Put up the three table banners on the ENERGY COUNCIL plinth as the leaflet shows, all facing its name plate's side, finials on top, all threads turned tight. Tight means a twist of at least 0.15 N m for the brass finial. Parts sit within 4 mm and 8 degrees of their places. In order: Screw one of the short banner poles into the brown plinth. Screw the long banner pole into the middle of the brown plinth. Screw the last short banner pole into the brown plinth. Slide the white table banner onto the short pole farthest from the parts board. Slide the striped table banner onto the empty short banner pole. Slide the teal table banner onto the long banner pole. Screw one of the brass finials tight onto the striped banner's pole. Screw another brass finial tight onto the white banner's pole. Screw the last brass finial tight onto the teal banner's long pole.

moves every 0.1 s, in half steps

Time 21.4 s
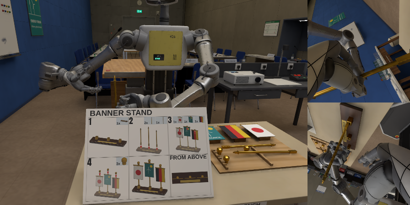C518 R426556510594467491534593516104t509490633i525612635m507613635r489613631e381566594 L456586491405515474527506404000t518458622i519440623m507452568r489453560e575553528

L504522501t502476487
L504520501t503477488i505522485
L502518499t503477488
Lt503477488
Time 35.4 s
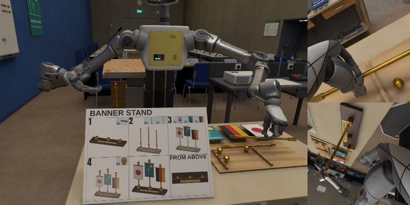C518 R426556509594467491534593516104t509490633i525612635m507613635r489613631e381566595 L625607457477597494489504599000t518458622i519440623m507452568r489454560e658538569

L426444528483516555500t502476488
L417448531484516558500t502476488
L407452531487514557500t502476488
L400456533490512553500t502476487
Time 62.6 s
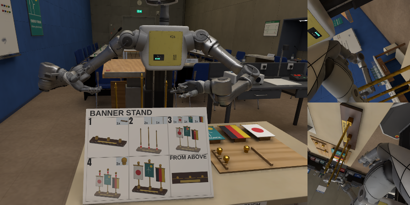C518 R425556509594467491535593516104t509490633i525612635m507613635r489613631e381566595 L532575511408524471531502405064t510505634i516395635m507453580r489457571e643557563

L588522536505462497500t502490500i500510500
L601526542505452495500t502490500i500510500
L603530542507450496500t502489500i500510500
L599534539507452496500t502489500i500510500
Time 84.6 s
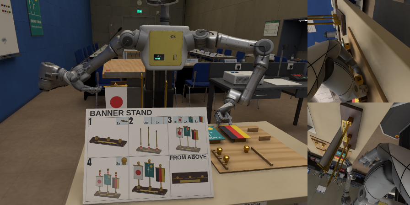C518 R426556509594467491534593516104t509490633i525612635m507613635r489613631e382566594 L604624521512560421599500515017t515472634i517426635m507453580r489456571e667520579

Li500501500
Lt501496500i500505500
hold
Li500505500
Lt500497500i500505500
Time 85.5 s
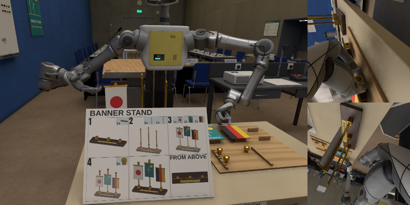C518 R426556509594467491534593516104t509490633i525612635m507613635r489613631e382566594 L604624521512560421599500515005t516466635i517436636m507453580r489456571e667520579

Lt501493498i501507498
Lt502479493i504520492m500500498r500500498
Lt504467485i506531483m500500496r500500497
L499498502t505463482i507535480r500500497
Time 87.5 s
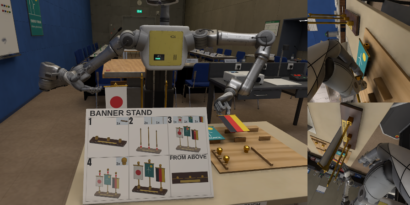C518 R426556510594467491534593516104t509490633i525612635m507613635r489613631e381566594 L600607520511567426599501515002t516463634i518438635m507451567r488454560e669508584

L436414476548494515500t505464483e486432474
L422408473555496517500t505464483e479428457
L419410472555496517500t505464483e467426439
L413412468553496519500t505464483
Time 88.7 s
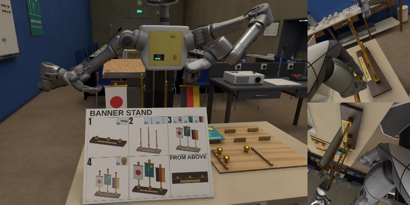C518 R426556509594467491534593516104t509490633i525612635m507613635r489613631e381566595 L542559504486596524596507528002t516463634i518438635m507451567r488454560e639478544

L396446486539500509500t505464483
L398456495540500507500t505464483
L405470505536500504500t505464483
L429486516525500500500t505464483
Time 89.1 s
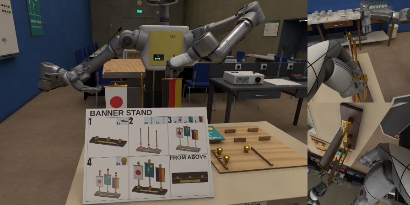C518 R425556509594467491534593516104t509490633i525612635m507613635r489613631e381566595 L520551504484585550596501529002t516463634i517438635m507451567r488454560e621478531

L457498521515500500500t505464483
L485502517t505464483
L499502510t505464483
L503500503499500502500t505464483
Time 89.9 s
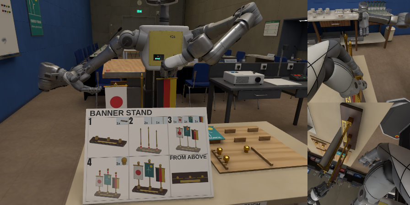C518 R425556509594467491534593516104t509490633i525612635m507613635r489613631e381566595 L516551507484583554596500529002t516463634i517438635m507451567r488454560e616479528

L502500509501502502500t505464483
L502504507501502502500t505464483
L501506504t505464483
L501506502t505464483
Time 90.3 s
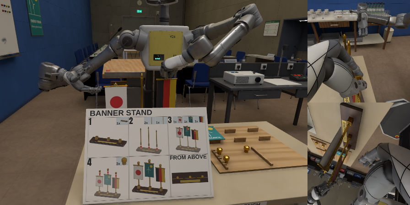C518 R426556509594467491534593516104t509490633i525612635m507613635r489613631e381566595 L516552507483582555596501528002t516463634i517438635m507451567r488454560e617480528

L501506502t505464483
L503508503t505464483
L503508503t505464483
L501506502t505464483
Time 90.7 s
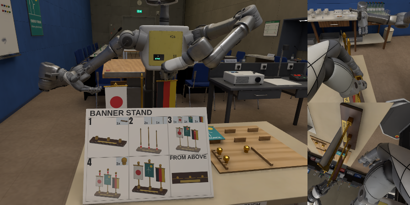C518 R426556509594467491534593516104t509490633i525612635m507613635r489613631e381566595 L516554507483582555596501528002t516463634i517438635m507451567r488454560e617482528

L501502502t505464483
Lt505464483
Lt505464483
Lt505464483
Lt505464483
Lt505464483
Lt505464483
Lt505464483
L503498505t505464483
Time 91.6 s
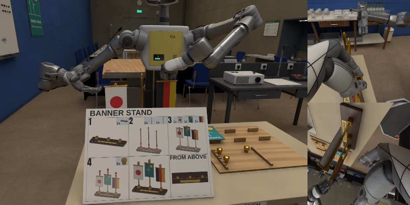C518 R426556509594467491534593516104t509490633i525612635m507613635r489613631e381566595 L516555507483582555596501528002t516463634i517438635m507451567r488454560e617482528

Lt505464483
Lt505464483
Lt505464483
Lt505464483
L501500502t505464483
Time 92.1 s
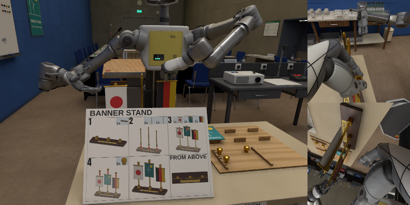C518 R426556509594467491534593516104t509490633i525612635m507613635r489613631e381566595 L516555508483582555596501528002t516463634i517438635m507451567r488454560e617482528

L501504502t505464483
L501506502t505464483
L503508503t505464483
L503510503t505464483
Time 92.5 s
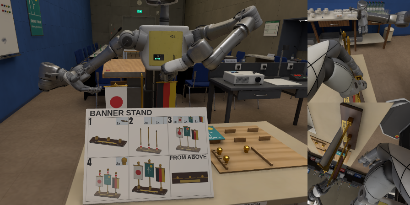C518 R426556509594467491534593516104t509490633i525612635m507613635r489613631e381566595 L516556507483582555596501528002t516463634i517438635m507451567r488454560e617483528

L501510502t505464483
L501508502t505464483
L503504503t505464483
L503502503t505464483
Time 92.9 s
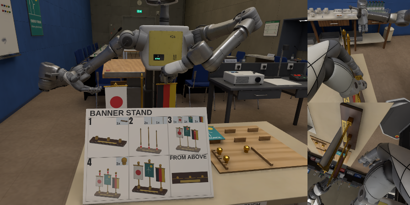C518 R426556509594467491534593516104t509490633i525612635m507613635r489613631e381566595 L516558507483582555596501528002t516463634i517438635m507451567r488454560e617484527

Lt505464483
Lt505464483
Lt505464483
Lt505464483
Lt502481493i503519492
Lt500501500i500501500
Li500499500
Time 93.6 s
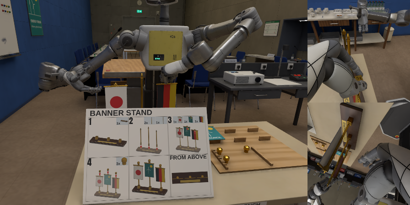C518 R426556509594467491534593516104t509490633i525612635m507613635r489613631e381566595 L517558507483582555596501528005t516465634i517437636m507451567r488454560e617484527

hold
Lt500499500i500499500
Lt500500499
Lt499504499i499495499m500500501r500500501
Lt499508500i499491499m500500502r500502505
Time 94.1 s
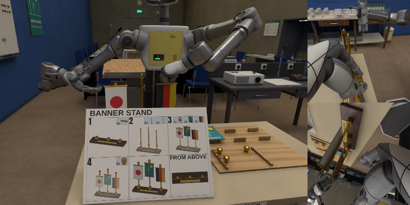C518 R426556509594467491534593516104t509490633i525612635m507613635r489613631e381566595 L517559507483582555596501528007t516467634i517435636m507451568r488454560e617484527

Lt499508500i499490499m500502508r501503507
Lt500503500i500495500m500501505r501502507
Lm500501507r500501506
Lt500499501m500500506r500500504
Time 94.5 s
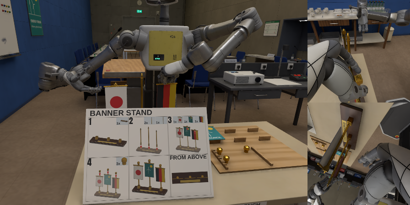C518 R426556509594467491534593516104t509490633i525612635m507613635r489613631e381566595 L517559507483582555596501528017t515473634i516426635m507453574r489457569e617484527

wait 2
Lm500500501
Lm500500501
hold
L503486497
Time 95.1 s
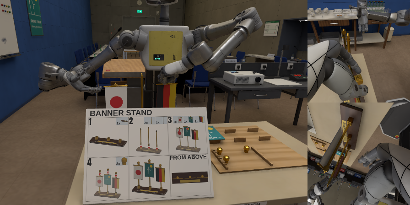C518 R426556509594467491534593516104t509490633i525612635m507613635r489613631e381566595 L517559507483582555596501528016t515473635i517426635m507453580r489457571e617484527

L507464483
L517442469
L528426458
L547444465489502503500
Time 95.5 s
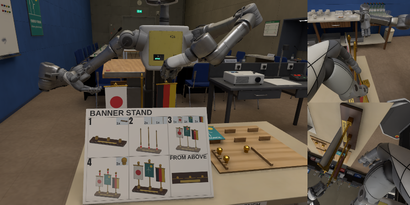C518 R426556509594467491534593516104t509490633i525612635m507613635r489613631e381566595 L520548501483582554596501528016t515473635i517426635m507453580r489457571e617479529

L568492487467504506500
L584536510452502508500
L589556522446502508500
L586566527445500506500
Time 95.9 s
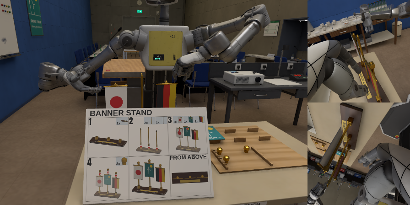C518 R426556509594467491534593516104t509490633i525612635m507613635r489613631e381566595 L535553500479594528596514524016t515473635i517426635m507453580r489457571e634481539

L581574530446498502500
L576580533449498497500
L575584537452496495500
L572588540452496493500
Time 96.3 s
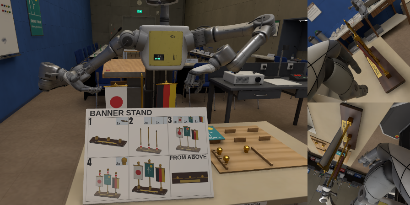C518 R425556509594467491534593516104t509490633i525612635m507613635r489613631e381566595 L551570504480597490596521519016t515473635i517426635m507453580r489457571e652490554

L568590545453494489500
L561594550454494486500
L552596551453494483500
L541596555451494481500
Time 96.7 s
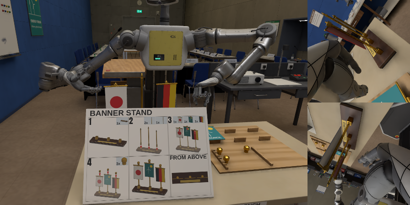C518 R426556510594467491534593516104t509490633i525612635m507613635r489613631e381566594 L565589513490589456597518516016t515473635i517426635m507453580r489457571e660501565

L531594560452496479500
L518588563453496475500e494592492
L506580562455496473500e493620504
L497564557465498476500e491618516
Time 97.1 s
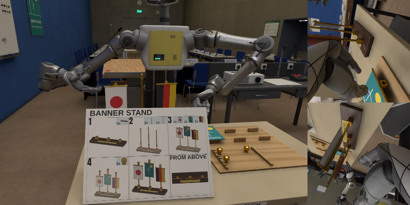C518 R426556509594467491534593516104t509490633i525612635m507613635r489613631e381566594 L569607524506570429599507515016t515473635i517426635m507453580r489457571e660519565

L492546545476498481500e495598526
L492526529486498490500e496564522
Le495528509
L499502502498500499500
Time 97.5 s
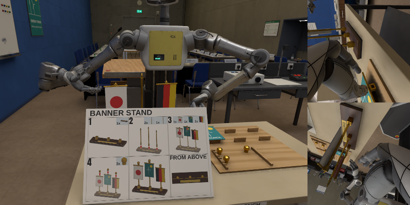C518 R426556510594467491534593516104t509490633i525612635m507613635r489613631e381566594 L568613530512560421599500515016t515473635i517426635m507453580r489457571e659534569

hold
hold
hold
L504510486
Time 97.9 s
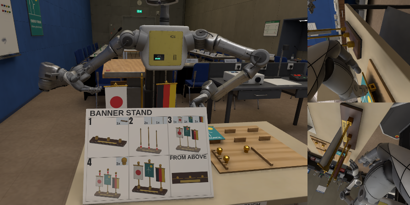C518 R426556509594467491534593516104t509490633i525612635m507613635r489613631e381566594 L568614530512560421599500515016t515473635i517426635m507453580r489457571e659534569

L506524471
L509532459
L510532457
L508526463
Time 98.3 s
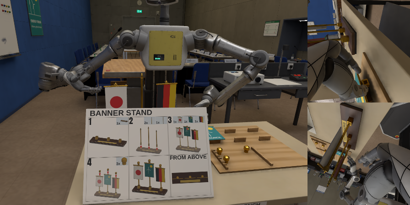C518 R426556509594467491534593516104t509490633i525612635m507613635r489613631e381566594 L570620521512560421599500515016t515473635i517426635m507453580r489457571e657536567

L507520473
L505514483e491502487
L503510488
L502506492
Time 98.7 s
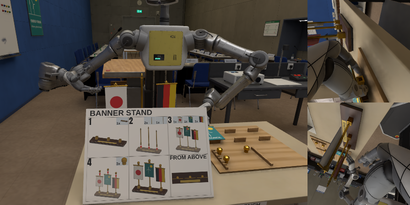C518 R426556509594467491534593516104t509490633i525612635m507613635r489613631e381566594 L571623517512560421599500515016t515473635i517426635m507453580r489457571e656536565

L503504495
L502502499
hold
hold
Lt501497500
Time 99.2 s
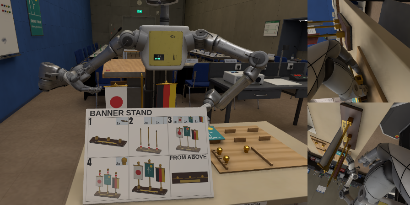C518 R426556509594467491534593516104t509490633i525612635m507613635r489613631e381566594 L571624516512560421599500515016t515472635i517426635m507453580r489457571e655537564

Lt501494500i500503501
Lt501494500
Lt501494500i500504500
Lt501495500i500507500
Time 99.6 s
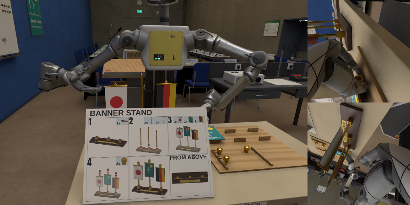C518 R426556509594467491534593516104t509490633i525612635m507613635r489613631e381566594 L571624516512560421599500515007t516465635i517429636m507453580r489457571e655537564

Lt501495500i500507500
Lt501495500i500506500
Lt500499499
Lt502485495i503516495m500500499r500500499
Lt503472488i505529487m500500497r500500497
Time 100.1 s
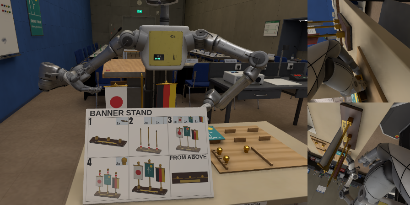C518 R426556509594467491534593516104t509490633i525612635m507613635r489613631e381566594 L571624516512560421599500515002t516463634i517435636m507453580r489457571e655537564

L501498502t505463481i508536480m500500496
L501492502t504464482i506536481r500500497
L501488502t505463482i506536481m500500497r500500497
L499480502t504464482m500500497r500500497
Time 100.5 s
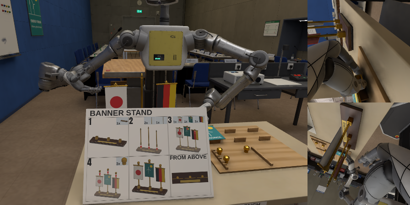C518 R426556509594467491534593516104t509490633i525612635m507613635r489613631e381566594 L571623516512560421599500515000t517461634i517436636m507453576r489456567e656536565

L501476502t505463482m500500497r500499497
L501466502t505463482m500500497r500499497
L499460502t505463482m500500497r500499497e507470496
L502464501t505463482m500500497r500499497
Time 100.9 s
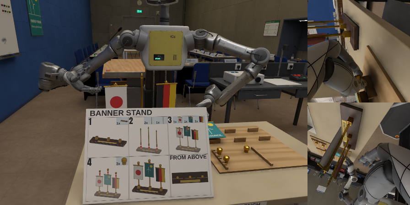C518 R426556509594467491534593516104t509490633i525612635m507613635r489613631e381566594 L571616516512560421599500515001t517461634i517436636m507453572r489455563e657531565

L502472501t505463482m500500497
L499484502t504463482m500499497r500499499
Lt504463482r500499499
L501498502t504463482m500499499
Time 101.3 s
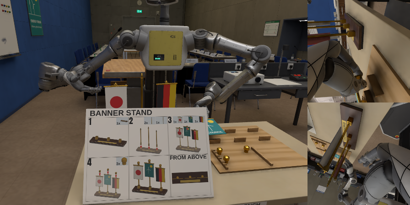C518 R426556509594467491534593516104t509490633i525612635m507613635r489613631e381566594 L571613516512560421599500515001t517461634i517436636m507452568r489454561e658529565

Lt504463482
L500494500t504463482
L496474491503500503500t504463482
L489450478511500507500t504463482
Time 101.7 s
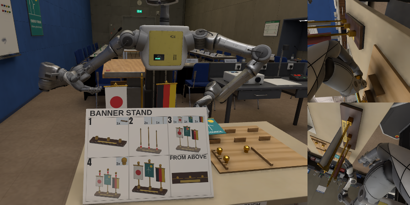C518 R426556509594467491534593516104t509490633i525612635m507613635r489613631e381566594 L570611515511561422599501515001t517461634i517436636m507452568r489454560e658527565

L479424463524500517500t504463482e503424482
L468406458539498525500t504463482
L458398456546498529500t504463482
L447400459548500530500t504463482
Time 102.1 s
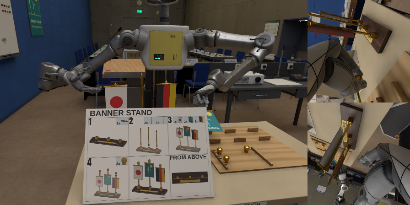C518 R426556509594467491534593516104t509490633i525612635m507613635r489613631e382566594 L563594507501580439598512518001t517461634i517436636m507452568r489454560e658510561

L440402461547502527500t504463482
L435406464545504525500t504463482
L428410466544504522500t504463482
L423414469542504520500t504463482
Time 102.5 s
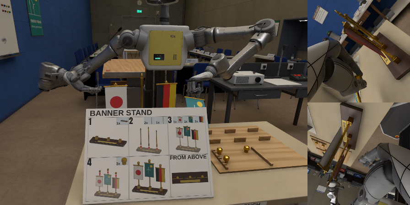C518 R426556509594467491534593516104t509490633i525612635m507613635r489613631e382566594 L551577501486593466595522521001t517461634i517436636m507452568r489454560e651493551

L420418474539506517500t504463482
L418422476538506514500t504463482
L413428478538506512500t504463482e418452445
L409432484537506510500t504463482e411458447
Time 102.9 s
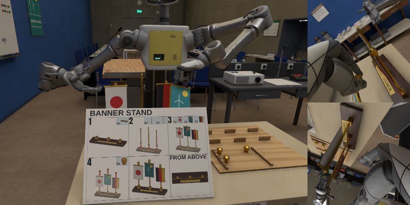C518 R426556509594467491534593516104t509490633i525612635m507613635r489613631e382566595 L530559496473596499593526525001t517461634i517436636m507452568r489454560e635479540

L406436487538508506500t504463482e402460449
L403440490536508504500t504463482e391462450
L398446495537508500500t504463482
L394454500538506496500t504463482
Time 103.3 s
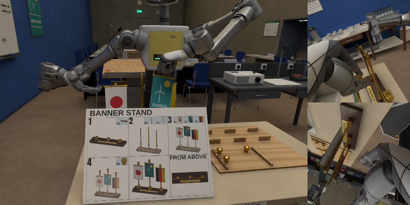C518 R426556509594467491534593516104t509490633i525612635m507613635r489613631e381566595 L509546494472592528594521526001t517461634i517436636m507452568r489454560e612470529

L397466507538506490500t504463482
L405478514537506485500t504463482
L429490518526502486500t504463482
L456500517515500490500t504463482
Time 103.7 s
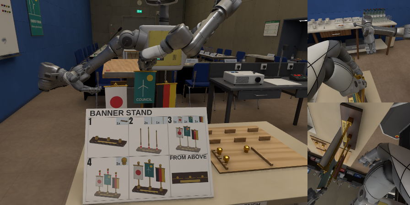C518 R425556509594466491535592516104t509490633i525612635m507613635r489613631e381566595 L489541497481583552596505526001t517461634i517436636m507452568r489454560e586466524

L482500512507500496500t504463482
Lt504463482
Lt504463482
Lt504463482
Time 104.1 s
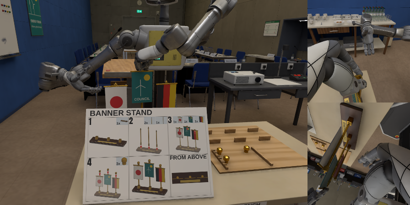C518 R426556509594467491534593516104t509490633i525612635m507613635r489613631e381566595 L487542498483581555597502526001t517461634i517436636m507452568r489454560e582466524

Lt504463482
L502500507500498500500t504463482
L504500509t504463482
L506502508t504463482
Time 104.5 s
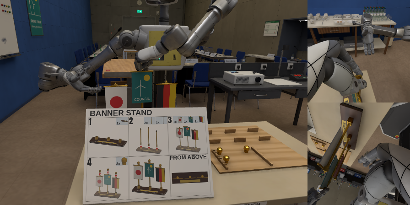C518 R425556509594467491534593516104t509490633i525612635m507613635r489613631e381566595 L487542499483581555596502527001t517461634i517436636m507452568r489454560e583466524

L505504505t504463482
L501506502t504463482
L501506502t504463482
L501506502t504463482
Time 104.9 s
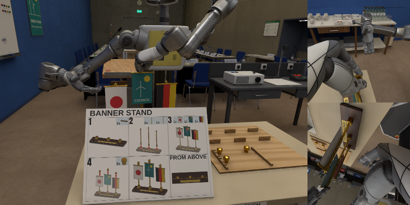C518 R426556509594467491534593516104t509490633i525612635m507613635r489613631e381566595 L487543499483581555596502527001t517461634i517436636m507452568r489454560e583467524

L503506503500500500500t504463482
L503504503t504463482
L503504503t504463482
Lt504463482
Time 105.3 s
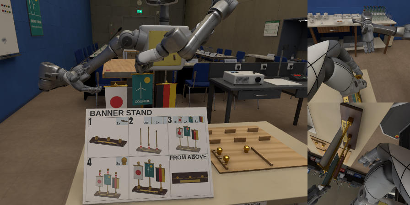C518 R426556509594467491534593516104t509490633i525612635m507613635r489613631e381566595 L487545499483581556596502527001t517461634i517436636m507452568r489454560e583468523

Lt504463482
Lt504463482
Lt504463482
L501498502t504464482
L501500502t504464482
L501504502t504463482
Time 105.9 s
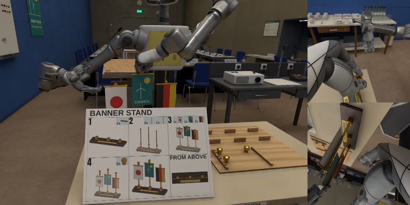C518 R426556509594467491534593516104t509490633i525612635m507613635r489613631e381566595 L487545499483581556596502527001t517461634i517436636m507452568r489454560e583468523

L501508502t504464482
L503510503t504464482
L503510503t504464482
L503508505t504464482
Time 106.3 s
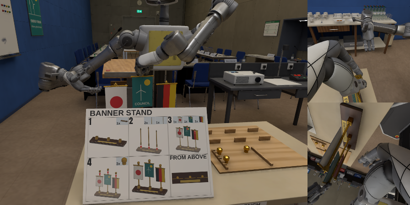C518 R426556509594467491534593516104t509490633i525612635m507613635r489613631e381566595 L487548499483581556596502527001t517461634i517436636m507452568r489454560e583470523

L501506504t504464482
L501502502t504464482
Lt504464483
Lt504464483
Lt504464482
